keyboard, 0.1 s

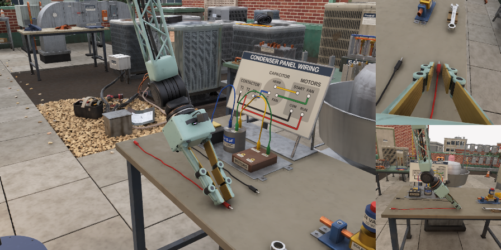R 87 504 773, 44 71 -56, -79 0 -62, 26. Base. Camera 535, 0 36 93, 100 1 0

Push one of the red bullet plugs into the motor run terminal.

> f1
